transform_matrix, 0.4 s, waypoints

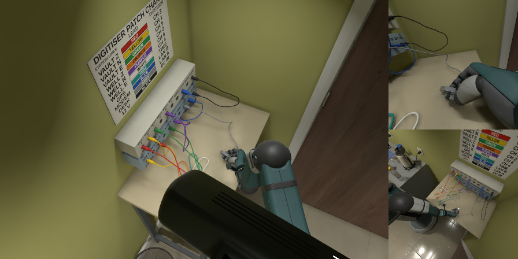R 524 380 862, 15 79 -60, 98 -19 0, 1, tips 16 36 124, 16 60 125, 7 45 63. Base. Camera -99 179 2004, 49 29 -82, 45 -89 -4
matrix: 0.111 0.982 0.154 0.524 0.587 -0.190 0.787 0.380 0.802 0.003 -0.598 0.862; gripper: 0.001; thumb: 0.016 0.036 0.124; index: 0.016 0.060 0.125; middle: 0.007 0.045 0.063
base: 0.000 0.000 0.000

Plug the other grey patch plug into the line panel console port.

matrix: 0.115 0.971 0.210 0.526 0.456 -0.239 0.857 0.377 0.883 -0.003 -0.470 0.859; gripper: 0.000; thumb: 0.016 0.046 0.121; index: 0.017 0.051 0.122
